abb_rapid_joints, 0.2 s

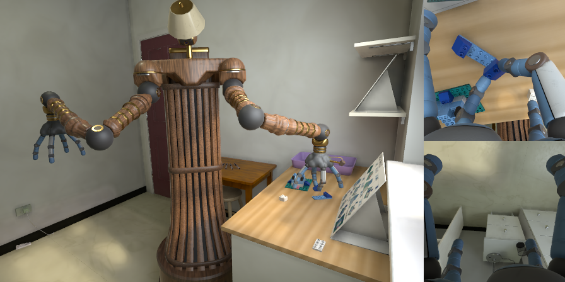R joints 17 65 75 123 -75 -115 -144, 230 -701 286, 0 0 -100, 98 17 0, 195, tips 0 -110 179, 109 0 179, 0 109 179, -109 0 179. L joints -5 76 111 115 -68 -78 57, 390 619 80, 0 0 -100, 99 -15 0, 25, tips 0 22 177, 115 0 177, 0 -22 178, -116 0 176. Torso joints 369. Base. Camera 1487 -11 566, -98 8 -20, 9 100 -4
T_ROB_R: MoveAbsJ [17.3,64.5,75.4,123.3,-74.8,-115.4,-143.8], vmax, fine, tool0;
T_ROB_R: g_MoveTo 195.4;
T_ROB_R: Set_thumb [0.0,-109.6,178.9];
T_ROB_R: Set_index [109.4,0.0,179.0];
T_ROB_R: Set_middle [0.0,109.4,179.0];
T_ROB_R: Set_ring [-109.4,0.0,179.0];
T_ROB_L: MoveAbsJ [-5.4,76.3,110.6,114.5,-68.3,-77.9,57.1], vmax, fine, tool0;
T_ROB_L: g_MoveTo 24.9;
T_ROB_L: Set_thumb [0.0,22.4,177.4];
T_ROB_L: Set_index [115.4,0.0,176.9];
T_ROB_L: Set_middle [0.0,-22.1,177.6];
T_ROB_L: Set_ring [-116.3,0.0,176.4];
Set_torso [369.3];
Set_base [0.0,0.0,0.0];

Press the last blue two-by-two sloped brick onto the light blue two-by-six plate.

T_ROB_R: MoveAbsJ [17.2,64.4,75.5,123.3,-74.7,-115.3,-143.8], vmax, fine, tool0;
T_ROB_L: MoveAbsJ [-3.2,75.1,113.0,112.9,-66.6,-75.8,61.9], vmax, fine, tool0;
T_ROB_L: g_MoveTo 10.2;
T_ROB_L: Set_thumb [0.0,1.2,164.5];
T_ROB_L: Set_index [115.5,0.0,176.8];
T_ROB_L: Set_middle [0.5,8.0,157.6];
T_ROB_L: Set_ring [-116.0,0.0,176.6];
Set_base [0.1,-0.1,0.0];
